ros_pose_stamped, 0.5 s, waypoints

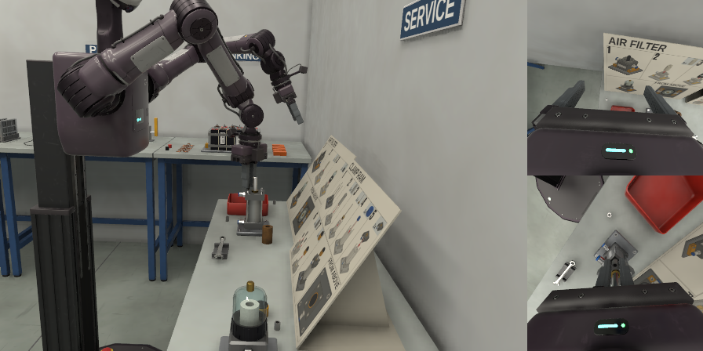R 452 21 143, -1 0 -100, 67 74 0, 14. L 611 253 323, 45 2 -89, 4 -100 0, 110. Base. Camera 485 -1217 462, 1 97 -23, 100 0 4
right_pose: {position: {x: 0.4517, y: 0.0209, z: 0.1427}, orientation: {x: -0.360, y: -0.933, z: -0.001, w: 0.004}}
right_gripper: {position: 0.0140}
left_pose: {position: {x: 0.6106, y: 0.2534, z: 0.3232}, orientation: {x: -0.972, y: -0.021, z: -0.234, w: 0.003}}
left_gripper: {position: 0.1100}
base: {forward: 0.0000, left: 0.0000, turn_left: 0.000}

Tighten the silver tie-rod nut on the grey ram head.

right_pose: {position: {x: 0.4513, y: 0.0208, z: 0.1425}, orientation: {x: -0.327, y: -0.945, z: -0.001, w: 0.004}}
right_gripper: {position: 0.0000}
left_pose: {position: {x: 0.6104, y: 0.2531, z: 0.3234}, orientation: {x: -0.972, y: -0.021, z: -0.234, w: 0.004}}
base: {forward: -0.0003, left: -0.0002, turn_left: 0.000}
